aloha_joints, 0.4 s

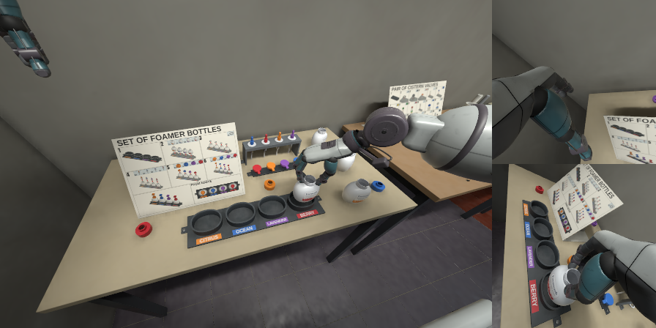R joints 135 89 -116 129 94 -48 -16, 527 -332 150, 0 -1 -100, 61 79 -1, 32, tips 22 30 153, 33 82 155, 9 82 154. L joints -4 131 52 107 91 -83 79, 700 300 502, -2 0 -100, -85 -52 1, 119, tips 21 14 152, 30 -130 154, 6 -130 154. Torso joints 442. Base. Head -14 44. Camera 214 -20 582, 70 -18 -69, -25 -97 0
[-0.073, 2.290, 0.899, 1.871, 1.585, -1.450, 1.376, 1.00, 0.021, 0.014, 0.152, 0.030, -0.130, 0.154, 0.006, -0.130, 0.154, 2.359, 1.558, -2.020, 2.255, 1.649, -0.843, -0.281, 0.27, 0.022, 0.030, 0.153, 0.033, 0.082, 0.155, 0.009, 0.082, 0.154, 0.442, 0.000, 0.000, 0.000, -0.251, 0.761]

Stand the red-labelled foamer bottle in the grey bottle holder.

[-0.073, 2.290, 0.899, 1.870, 1.585, -1.450, 1.376, 1.00, 0.021, 0.014, 0.152, 0.030, -0.130, 0.154, 0.006, -0.130, 0.154, 2.327, 1.555, -2.034, 2.248, 1.633, -0.800, -0.293, 0.14, 0.024, 0.045, 0.150, 0.032, 0.076, 0.153, 0.009, 0.076, 0.152, 0.442, 0.000, 0.000, 0.000, -0.251, 0.761]
